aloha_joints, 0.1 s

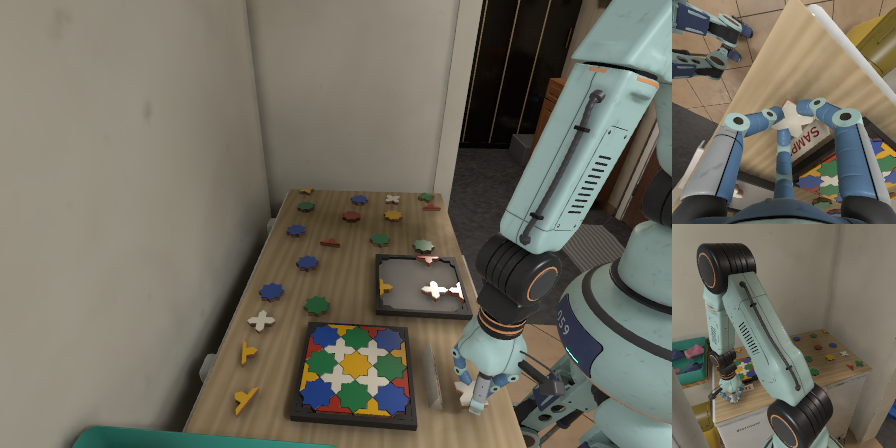R joints -26 28 132 -6 17 25, 321 161 46, 0 0 -100, 99 12 0, 22, tips 0 -9 146, 21 12 146, -21 12 147. Torso joints 320. Base. Camera 513 549 591, 8 -85 -52, -100 -8 -1
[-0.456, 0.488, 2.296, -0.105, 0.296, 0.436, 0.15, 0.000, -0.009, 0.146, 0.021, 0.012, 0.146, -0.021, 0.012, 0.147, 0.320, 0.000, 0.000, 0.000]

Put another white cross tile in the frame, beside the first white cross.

[-0.356, 0.420, 2.337, -0.077, 0.319, 0.211, 0.05, 0.000, -0.005, 0.144, 0.015, 0.009, 0.144, -0.014, 0.008, 0.144, 0.320, 0.000, 0.000, 0.000]
